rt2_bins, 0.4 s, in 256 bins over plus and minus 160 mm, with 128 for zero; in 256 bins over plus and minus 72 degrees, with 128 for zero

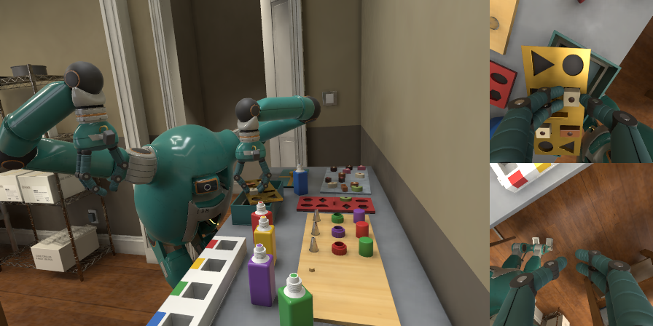R 332 -410 196, 0 0 -100, 11 -99 0, 12, tips 0 -15 145, 12 14 146, -12 14 147. L 391 -14 90, 0 -1 -100, -57 -82 1, 22, tips 0 20 145, 12 -19 146, -12 -18 146. Base. Camera 1017 -602 378, -72 65 -23, 68 73 -9

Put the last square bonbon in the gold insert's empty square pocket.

0 128 128 128 128 128 128 232 128 128 128 128 128 128 128 128 128 128 128 128 128 128 128 194 128 132 129 128 124 128 128 123 128 128 128 128
